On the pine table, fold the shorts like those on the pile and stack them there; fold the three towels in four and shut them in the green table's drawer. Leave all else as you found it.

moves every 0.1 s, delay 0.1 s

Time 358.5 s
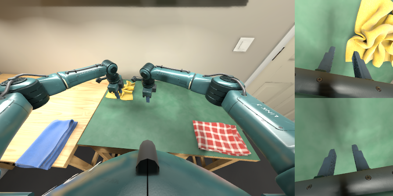C545 R502616362502599514514486598036e561554311 L455615372502599514514486598039e410551304 E500545

B506531505
B506529505
B506527505
B506525504
B506523504
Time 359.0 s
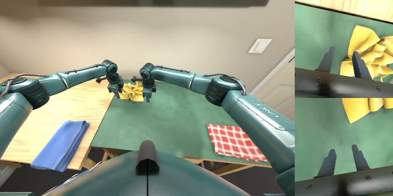C545 R502616362502599514514486598036e562554311 L455615372502599514514486598039e410551304 E500545

B505521503
B504519503
B503517503
B503514502
B503511502
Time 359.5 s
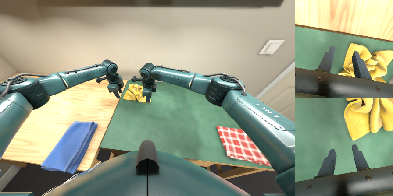C545 R502616362503599514514486598036e562554311 L455615372502599514514486598039e410551304 E500545

B502509501
B501506501
B501504501
hold
hold
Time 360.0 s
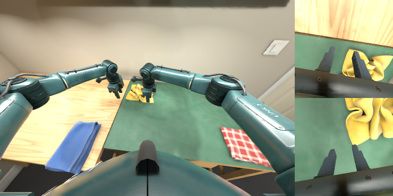C545 R502616362502599514514486598036e562554311 L455615372502599514514486598039e410551304 E500545

hold
hold
hold
R501502503 L503502502
R503504505 L506503505500500500497
R505506507499500500500 L508506507499500500500
